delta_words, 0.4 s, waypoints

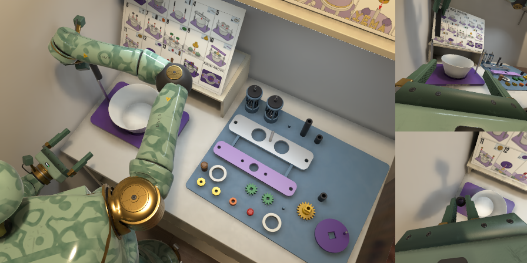R -372 907 700, -5 89 46, 99 -1 12, 21. L -428 1046 477, 70 -4 72, 72 1 -70, 110. Base. Camera 2025, -4 90 44, 100 4 0

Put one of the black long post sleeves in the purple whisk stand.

R left 16 down 6 away 13 tipaway 0 close 20 L right 0 tipaway 0 B500500500
